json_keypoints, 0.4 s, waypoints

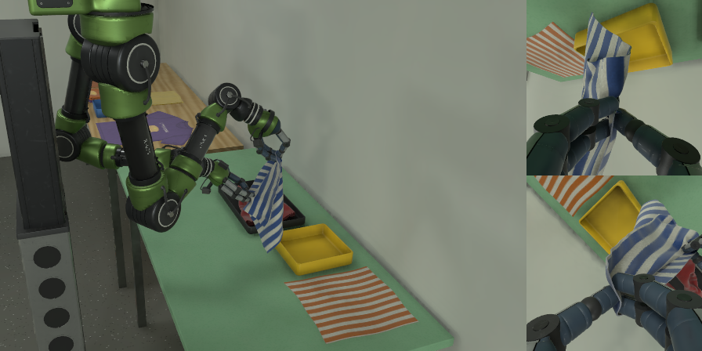R 520 -28 388, 45 15 -88, -77 56 -30, 0, tips 0 -4 142, 12 6 145, -12 7 146. L 475 82 213, 72 -42 -54, 53 85 4, 0, tips 0 5 146, 12 -5 148, -12 -6 148. Base. Camera -65 -1379 1014, 34 84 -43, 93 -36 3
{"right": {"points": [465.7, -46.2, 493.7, 527.9, -33.9, 391.3, 512.4, -22.7, 385.2], "thumb": [0.0, -4.5, 142.4], "index": [11.5, 6.5, 145.3], "middle": [-11.5, 6.6, 145.5]}, "left": {"points": [388.5, 133.4, 278.6, 480.7, 90.9, 213.8, 470.2, 73.9, 213.1], "thumb": [0.0, 4.9, 146.2], "index": [11.5, -4.7, 147.8], "middle": [-11.5, -6.0, 147.5]}, "base": [0.0, 0.0, 0.000]}

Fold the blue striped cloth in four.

{"right": {"points": [468.7, -38.5, 498.8, 531.0, -27.7, 396.3, 516.4, -15.2, 390.7], "thumb": [0.0, 5.1, 137.5], "index": [11.5, -2.8, 141.1], "middle": [-11.5, -2.4, 141.1]}, "left": {"points": [381.1, 98.5, 253.4, 485.0, 68.8, 200.2, 477.6, 49.9, 200.2], "thumb": [0.0, -13.7, 136.4], "index": [11.5, 11.1, 140.0], "middle": [-11.5, 8.6, 139.9]}}
